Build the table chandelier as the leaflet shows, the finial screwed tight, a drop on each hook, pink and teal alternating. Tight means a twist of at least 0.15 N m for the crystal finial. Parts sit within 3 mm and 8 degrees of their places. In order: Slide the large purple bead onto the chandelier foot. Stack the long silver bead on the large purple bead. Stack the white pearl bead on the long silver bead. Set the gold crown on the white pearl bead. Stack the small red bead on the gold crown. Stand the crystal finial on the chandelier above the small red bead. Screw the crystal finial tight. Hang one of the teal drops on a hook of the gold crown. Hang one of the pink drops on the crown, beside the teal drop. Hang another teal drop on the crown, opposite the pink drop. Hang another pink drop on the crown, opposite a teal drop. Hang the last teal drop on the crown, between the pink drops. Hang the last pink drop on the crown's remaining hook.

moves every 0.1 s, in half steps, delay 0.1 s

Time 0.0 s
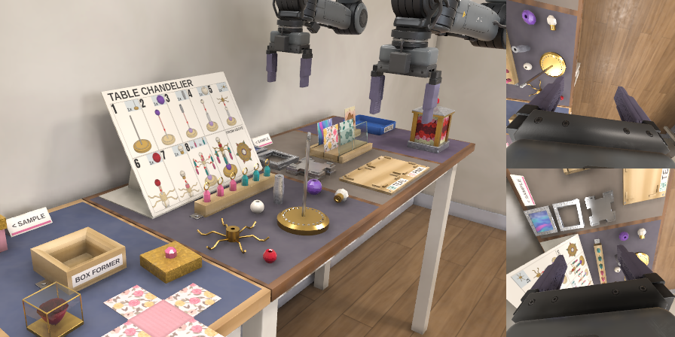C521 R522558565500600500578500437094e573518638 L570556473500600500578500437094e636515533

hold
B500501498
B502505493
B503510486
B505516479
B506521473
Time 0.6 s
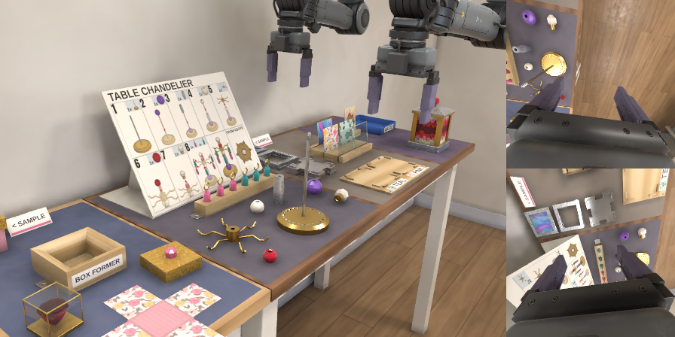C521 R522558566500600500577500436094e575518637 L569556473500600500577500436094e636515531

B508526466
B510530460
B512534454
B513538448
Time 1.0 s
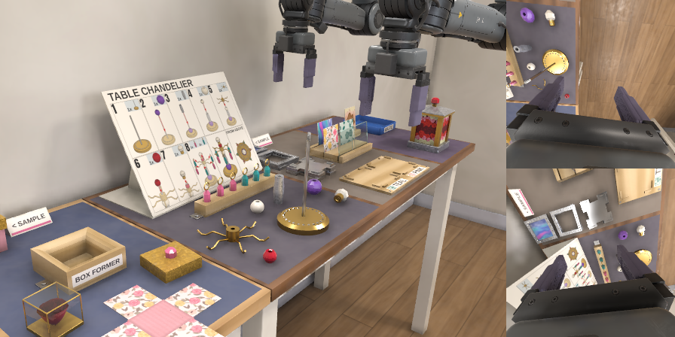C521 R525558565500600500571500429094e585518632 L563556469500600500571500429094e635515519

B515542443
B516545438
B517548433
B519552429
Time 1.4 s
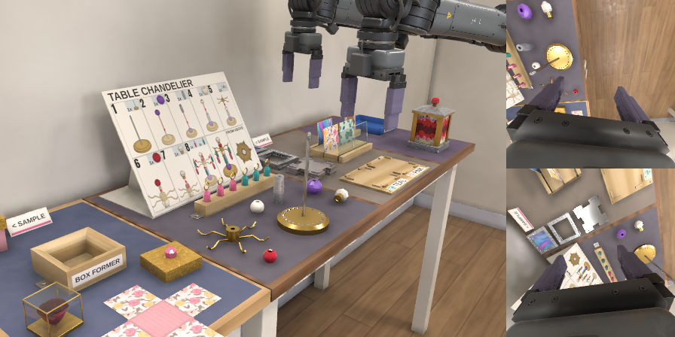C521 R531558564500600500556500417094e601518619 L550556462500600500556500417094e631515500

B520554427
B521556424
B521558421
B522559419
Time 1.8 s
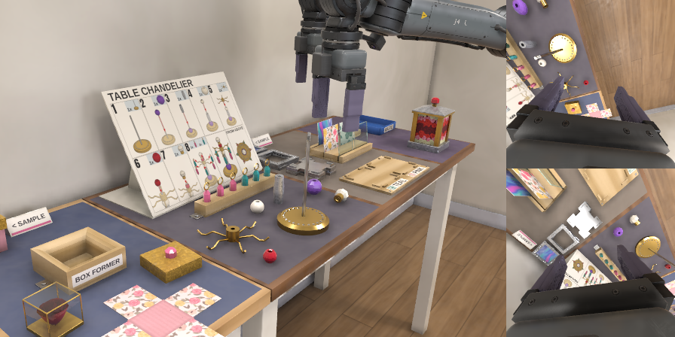C521 R536558562500600500539500408094e618518600 L535556458500600500539500408094e620515477

B523560417
B523561416
B523561416
B523560417
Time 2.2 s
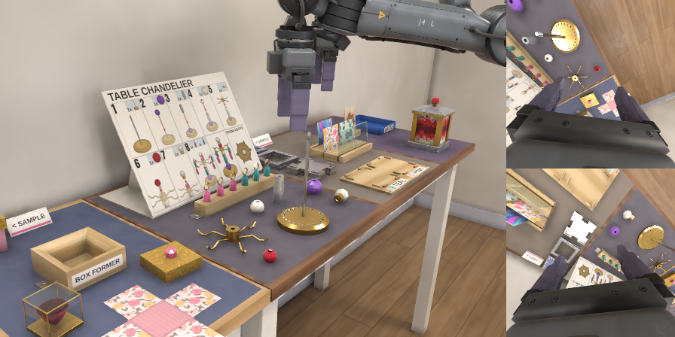C521 R543558557500600500511500401094e631518574 L513556457500600500511500401094e603515454

B522559418
B522558420
B521557422
B520556424
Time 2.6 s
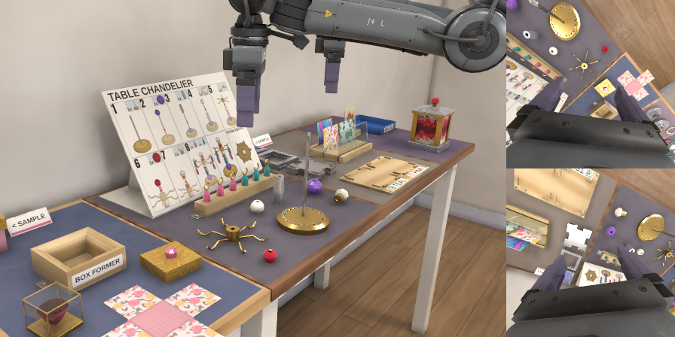C521 R549558551500600500486500401094e637518545 L495556462500600500486500401094e580515437

B519553427
B519550431
B517547435
B516544440
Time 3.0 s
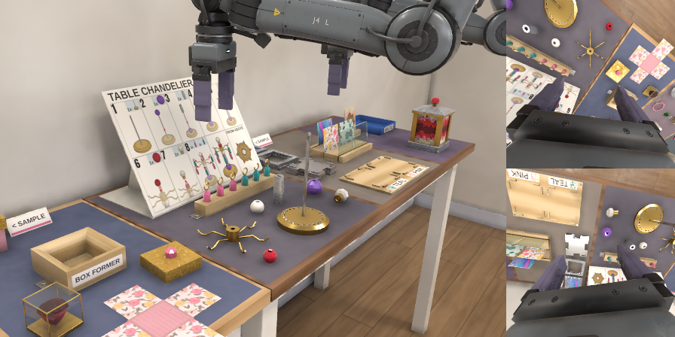C521 R552558545500600500464500407094e637518519 L479556470500600500464500407094e557515426

B514541445
B512537450
B511533455
B509528462
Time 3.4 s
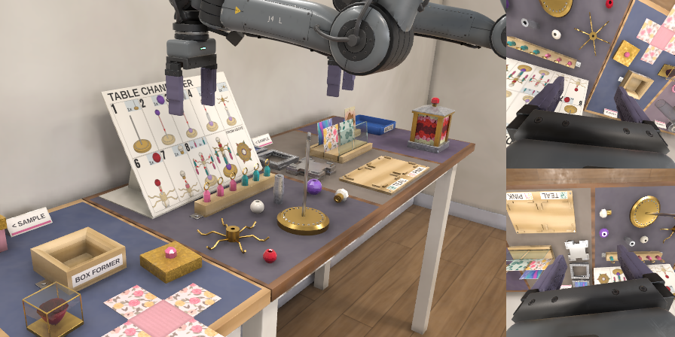C521 R553558539500600500449500414094e633518500 L468556478500600500449500414094e538515422

B508523469
B506519475
B504514481
B502509488
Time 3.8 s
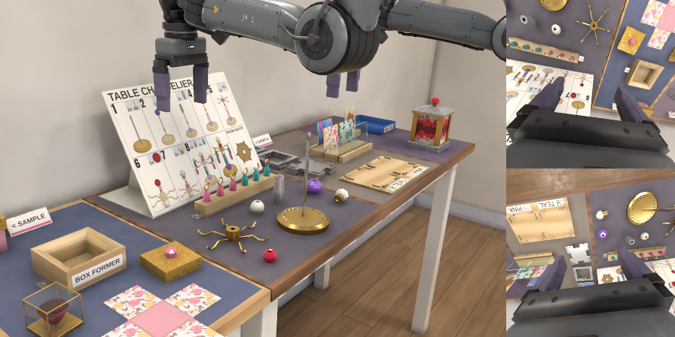C521 R553558537500600500440500420094e628518489 L463556484500600500440500420094e526515421

hold
hold
hold
hold
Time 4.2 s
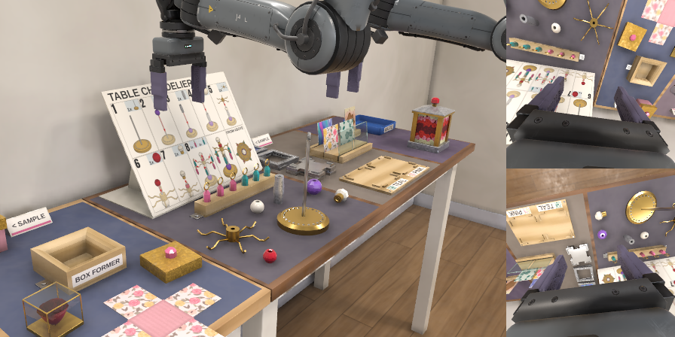C521 R553558536500600500439500421094e628518487 L462556485500600500439500421094e524515421

hold
R495528495508502510463
R489558488516506519500
R489578480519506522500
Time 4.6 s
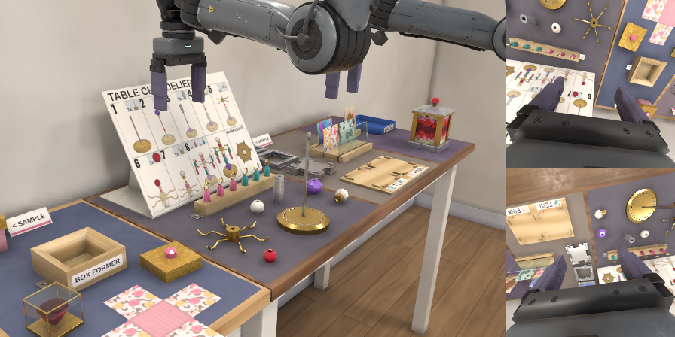C521 R552560536497600503438500421094e630518487 L462556486500600500439500421094e524515421

R485586479520506524500
R485592477518506525500
R485592477518506525500e537472623
R486594481520506524500e503482589
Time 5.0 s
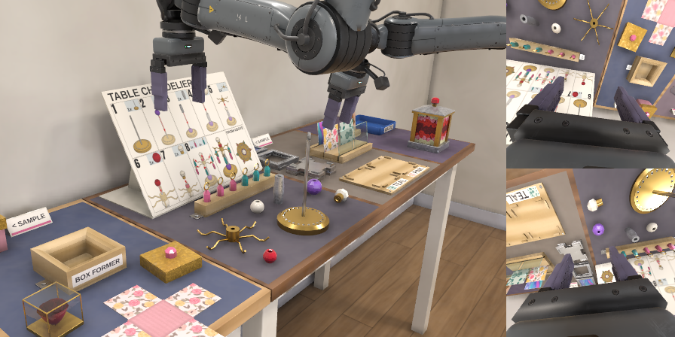C521 R550576532483597516435501424067e648514508 L462556485500600500439500421094e524515421

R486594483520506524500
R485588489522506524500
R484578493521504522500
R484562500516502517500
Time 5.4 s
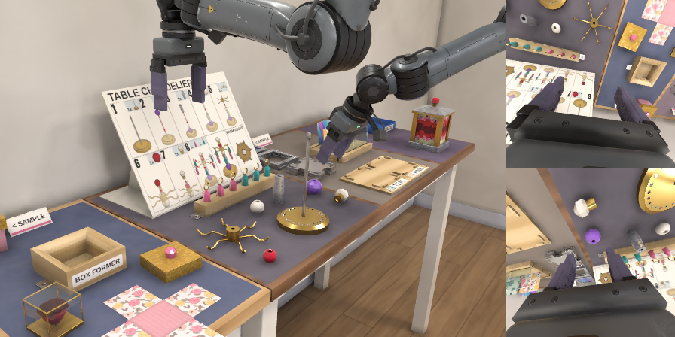C521 R546598528466588533431500428057e645513519 L462556486500600500439500421094e524515421

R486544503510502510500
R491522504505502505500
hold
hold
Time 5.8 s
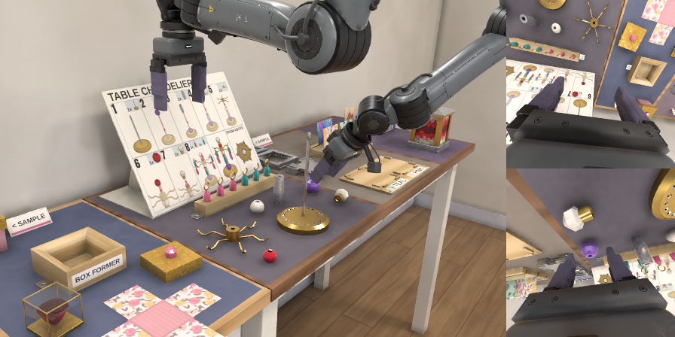C521 R543608528459582541430500429057e639516514 L462556485500600500439500421094e524515421

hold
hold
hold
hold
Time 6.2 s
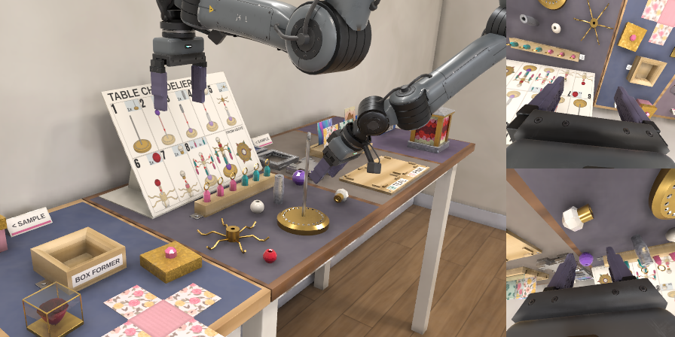C521 R543608528459582541430500429057e639516514 L462556485500600500439500421094e524515421

R492490520
R485482542
R477486556
R477496552
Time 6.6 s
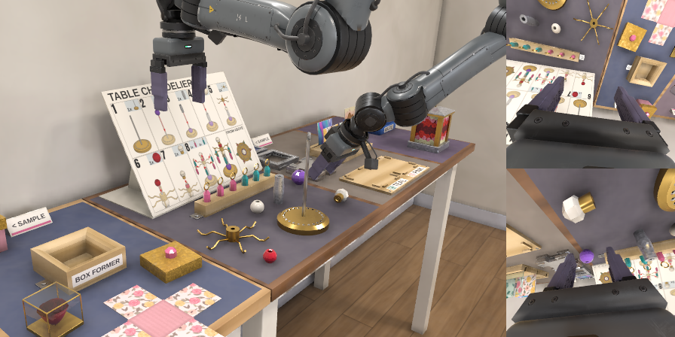C521 R542606532459582541429500429057e639515516 L462556485500600500439500421094e524515421

R478510542498498500500
R482518529
R488514513
hold
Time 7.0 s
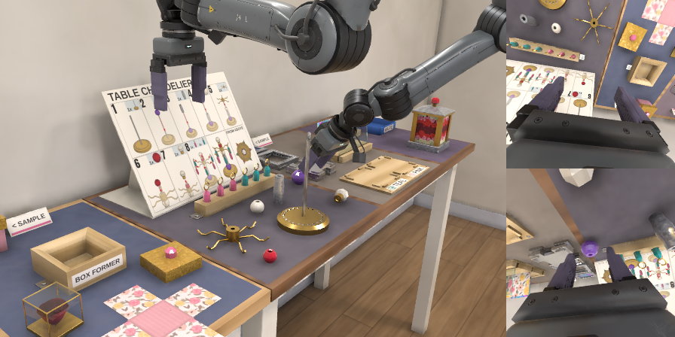C521 R537608542459582540430500428057e635515519 L462556486500600500439500421094e524515421

hold
hold
hold
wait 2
R500494500500516500500e489504494
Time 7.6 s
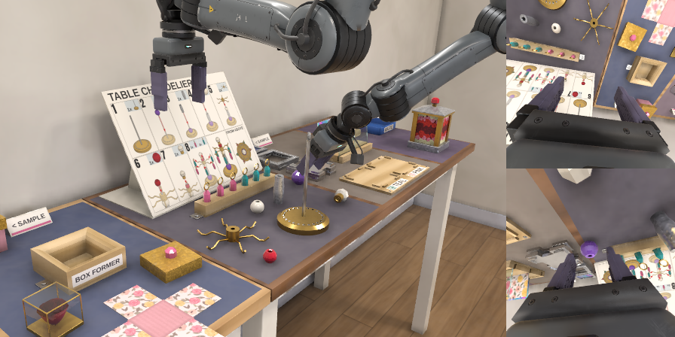C521 R536609542459582540430500428057e634515519 L462556485500600500439500421094e524515421

R500490498500530500500
R494486493500534500500
R494488493502534500500
R493494497502534500500
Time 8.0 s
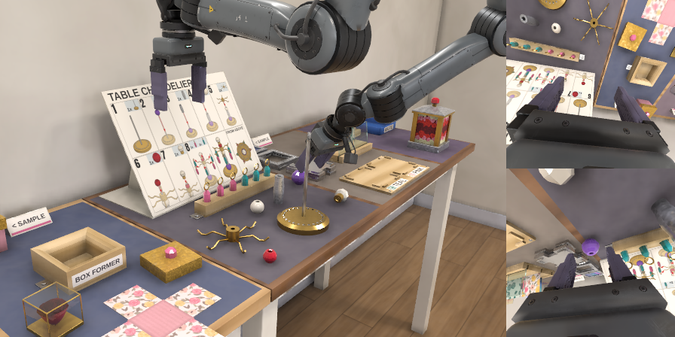C521 R536607541466582546419499442057e631517516 L462556485500600500439500421094e524515421

R492500500500532500500
R491506504500520500500
R493510508500508500500
R498512509
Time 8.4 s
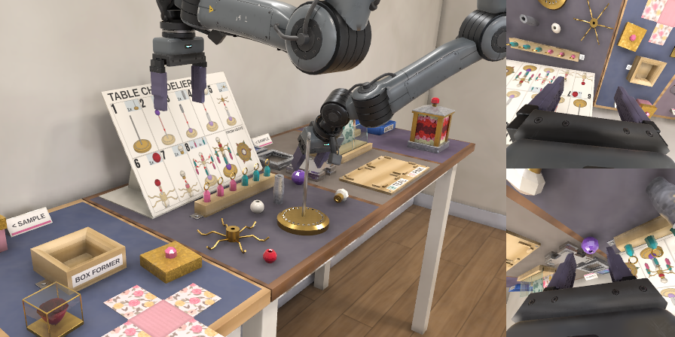C521 R534606541477582553408499460057e622519510 L462556485500600500439500421094e524515421

R495510507
R495506503
hold
R502500500
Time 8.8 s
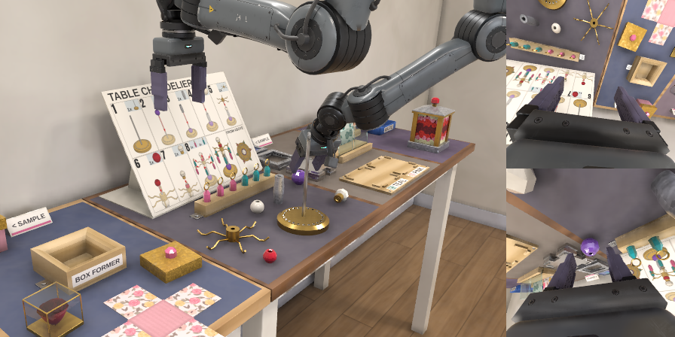C521 R533609543477582553408500461057e620519510 L462556485500600500439500421094e524515421

hold
hold
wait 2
R493524516
R488546529
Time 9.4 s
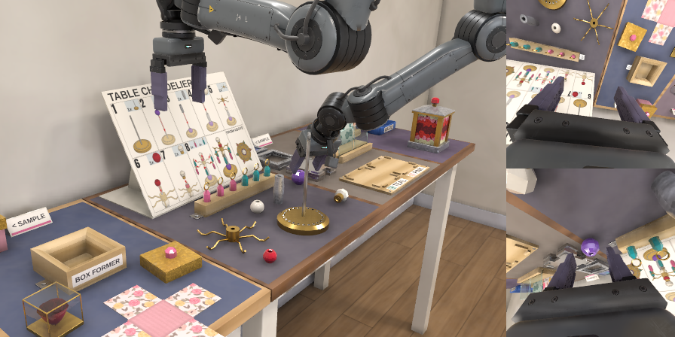C521 R533609543477582553408500461057e620519510 L462556485500600500439500421094e524515421

R486544532
R491534523500500500477
R497520513
R497508505
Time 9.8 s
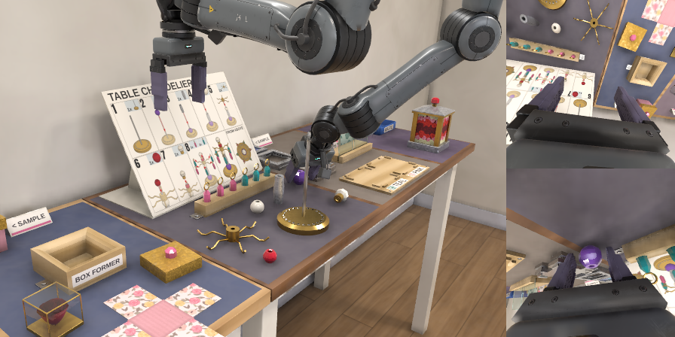C521 R531618549478582553408500461057e612519510 L462556485500600500439500421094e524515421

hold
R500502500
hold
hold
R500502500500500500490
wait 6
R500480498 L511510506503514503500
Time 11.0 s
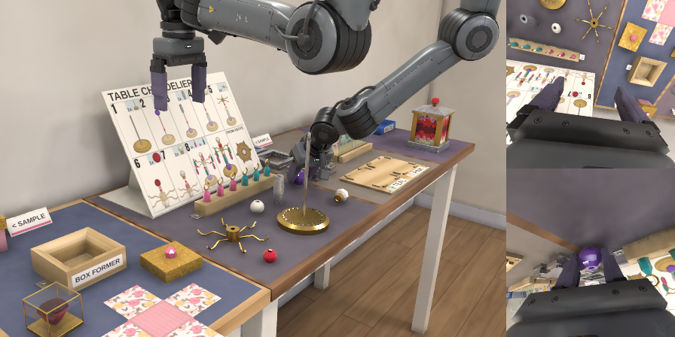C521 R531618549478582553408500461040e611519510 L462556486500600500439500421094e524515421

R499454494500494500500 L523522511508530508460
R500432480500482498500e563498527 L532530516510536510460
R498416464500470500500e573492535 L532532517510534510460
R496410452500466500500e571488534 L532532517510534508460
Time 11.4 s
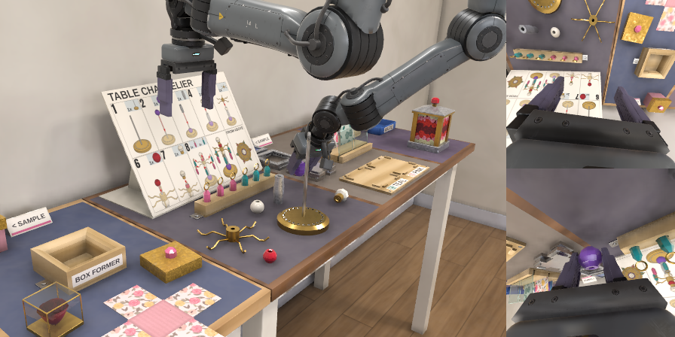C521 R530610547475582551410500456040e619519513 L466560487496600505426500433092e529517418

R494414444500464500500 L532530516510534508465
R491418441500464500500 L532530517511534506500
R493418438500464500500 L534530517513534505500
R494420434500464502500 L534532517513534505500
